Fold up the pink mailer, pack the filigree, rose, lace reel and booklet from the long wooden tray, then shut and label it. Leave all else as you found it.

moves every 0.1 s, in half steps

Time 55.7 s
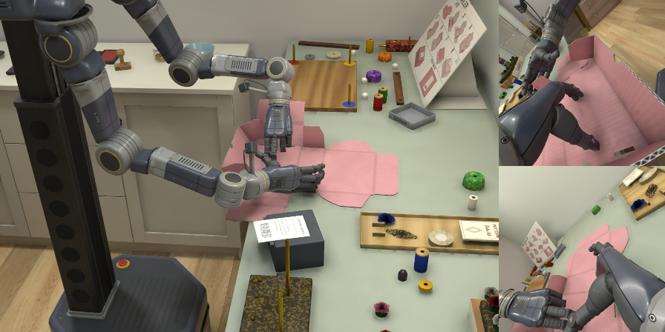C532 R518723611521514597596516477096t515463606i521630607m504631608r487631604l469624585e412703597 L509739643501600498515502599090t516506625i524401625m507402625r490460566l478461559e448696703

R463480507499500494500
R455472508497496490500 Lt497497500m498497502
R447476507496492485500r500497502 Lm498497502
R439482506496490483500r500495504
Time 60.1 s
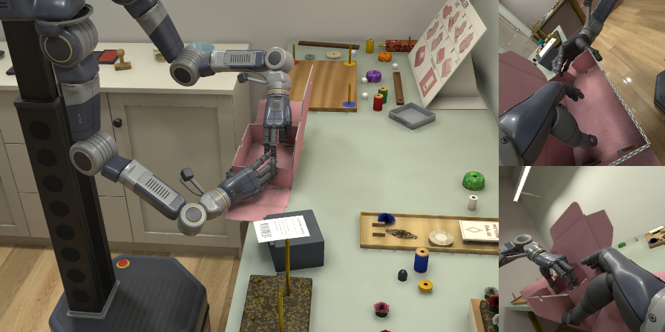C532 R493727613530512595586453479096t517483620i521597627m505603626r493599621l473597606e395706601 L508729643501600497514502599074t515497625i524410625m506404626r490460566l478461559e449695703

Rt498504501i500503499 L498400516488494498500t500489500i500512500m500511500
R504512501t498505502m499499500 L499406522488494496500t500489500i500512500m500511500
Rt498505502i500502500 L509436552485494494500t500488500i500512500m500512500
L517470583481494493500t500490500i500512500m500512500
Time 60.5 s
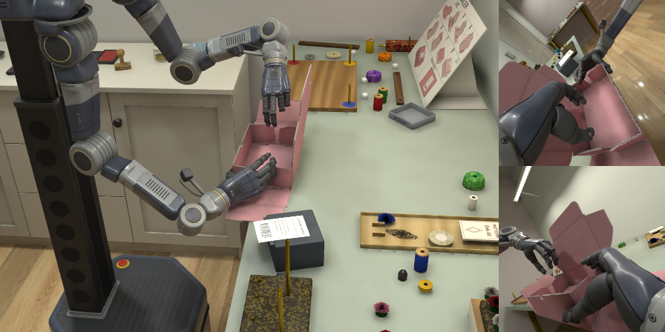C532 R493727613530512595586453479096t517487622i521598627m505602626r493599621l473597606e395706601 L509712652506599486510513599047t515483625i524425625m506418626r490460566l478461559e449696706

Rt499502500i500503499 L521494600479494493500t500491500i500505500m500512500
Rt499500500 L520502604479494493500t500498500i500504500m500508500
Rt498499500i500502500 L521506602481494493500t500497500m500506500
Rt498499500m499500500 L521506602481494491500t501496499i499504500m500503499
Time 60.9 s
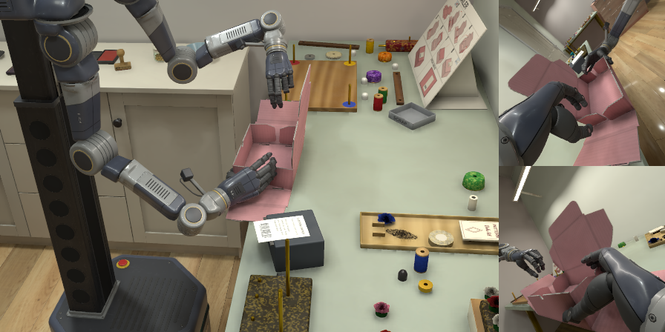C532 R493727613530512595586453479096t516486622i521601626m505602626r493599621l473597606e395706601 L514712674512595471507528596034t515478625i524430625m506428626r490460566l478461559e444698712

Rt499499500i500501500 L521506602481494491500t501484496i499508498m500508497r500499498l501500498
L521508600483492492500t500497499i500501499m500502499r499500500l501500500
Rt499499500 L520522593489490490500t499503501i500497501m500500501r500500501
L515540583495488489500
